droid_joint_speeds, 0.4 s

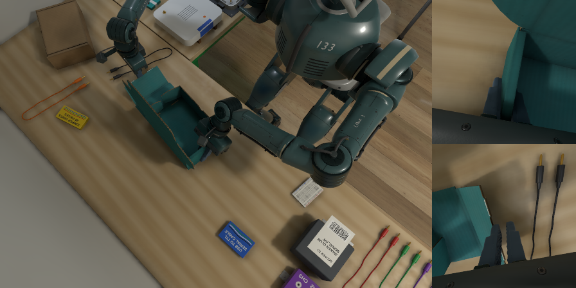R joints 97 65 -95 94 -89 93 -146, 468 -385 845, 1 -5 -100, -8 -100 5, 9. L joints 95 12 -103 99 -120 75 -90, 506 -22 802, 52 -3 -85, -6 -100 0, 9. Torso joints 250. Base. Camera 683 259 1725, -24 -28 -93, -73 69 -2

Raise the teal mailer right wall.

[0.02, -0.15, -0.06, 0.10, 0.03, -0.07, 0.25, 0.57, 0.00, 0.00, 0.00, 0.01, 0.00, 0.00, 0.01, 0.99, 0.000, 0.000, 0.000, 0.000]
